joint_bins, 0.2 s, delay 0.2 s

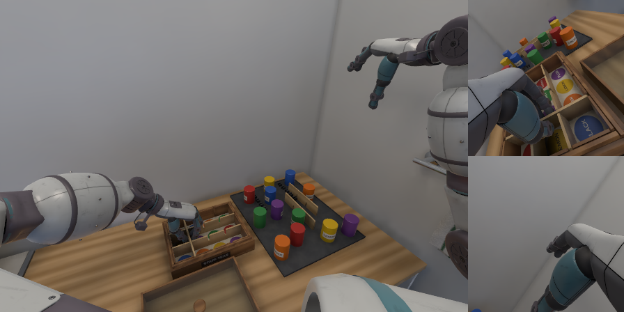R joints 91 -4 -22 109 15 -94 14, 788 99 539, 52 24 -82, 74 35 57, 119, tips 21 -14 152, 30 130 154, 6 130 155. L joints 72 99 -71 102 137 -39 -74, 519 589 57, 4 -5 -100, -68 73 -6, 10, tips 21 -44 153, 34 -73 155, 9 -74 154. Torso joints 408. Base. Camera 62 257 663, 83 28 -48, 30 -95 -3

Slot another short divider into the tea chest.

128 128 128 128 128 128 128 255 128 128 128 128 128 128 128 128 128 129 132 132 131 126 124 133 34 128 128 128 128 128 128 128 128 128 128 128 128 128
